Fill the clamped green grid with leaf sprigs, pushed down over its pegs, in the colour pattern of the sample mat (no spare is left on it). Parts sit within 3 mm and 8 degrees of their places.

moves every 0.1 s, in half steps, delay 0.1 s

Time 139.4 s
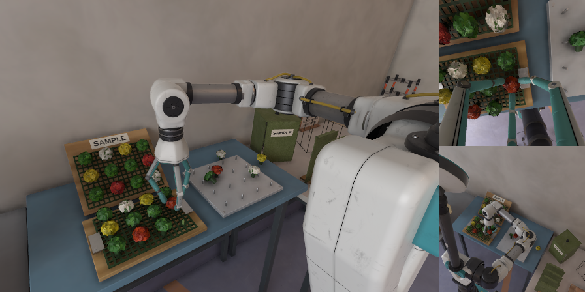C528 R476617385500600500600500491036t500475698i522511699m481512699e555548425

R498494499t500499500
R498494499m500500499
R500494497t500500499
R500486497t500502499
R500476497t500502500
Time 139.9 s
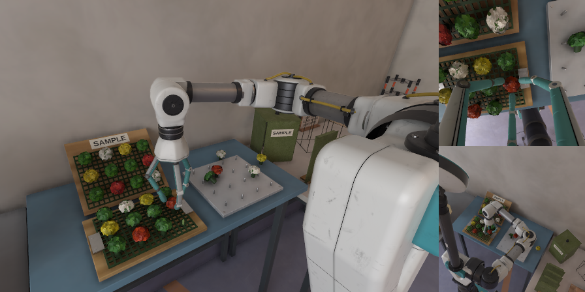C528 R476616385500600500600500491037t500475697i523512699m480513699e555547425

R500464497i501501500m499501500
R501456498t500496502i504503500m494503501
R512458508t500493502i505503500m492504501
R525466520i504503500
R554480539t500496501m497501500
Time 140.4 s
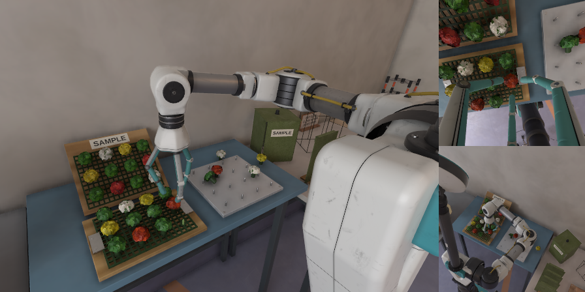C528 R477608386500600500600500491048t500470699i527515699m474516699e556543425

R576490559
R595496573
R603498580
R607500581
R607500581
